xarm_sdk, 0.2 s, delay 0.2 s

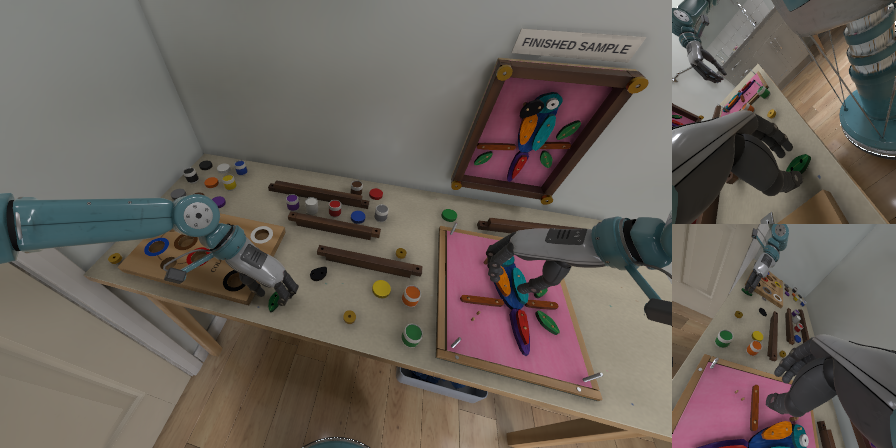R 400 -294 145, 0 0 -100, 65 76 0, 27, tips 15 26 125, 24 67 126, 6 68 125. L 430 132 34, 0 0 -100, 23 97 0, 31, tips 15 -24 124, 24 -70 125, 6 -70 125. Base. Head 0 49. Camera 164 0 554, 66 0 -75, 0 -100 0
right.set_servo_cartesian([400.2, -293.5, 145.3, 179.8, -0.1, 139.7])
right.set_gripper_position(236)
right.move_thumb(14.9, 25.8, 124.9)
right.move_index(23.6, 67.3, 125.7)
right.move_middle(6.5, 67.6, 124.9)
left.set_servo_cartesian([429.9, 132.3, 34.4, 180.0, 0.1, 166.4])
left.set_gripper_position(278)
left.move_thumb(14.9, -23.7, 124.2)
left.move_index(23.7, -70.2, 125.5)
left.move_middle(6.3, -70.0, 125.1)
base.move(0.0, 0.0, 0.0)
head.move(0.0, 48.6)

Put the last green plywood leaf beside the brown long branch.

right.set_gripper_position(239)
right.move_thumb(15.0, 25.2, 124.9)
right.move_index(23.6, 67.4, 125.7)
right.move_middle(6.4, 67.6, 124.8)
left.set_servo_cartesian([429.7, 131.9, 13.5, 179.9, 0.1, 166.3])
left.move_thumb(15.0, -23.4, 124.2)
left.move_middle(6.3, -69.7, 125.1)
head.move(-0.1, 48.6)
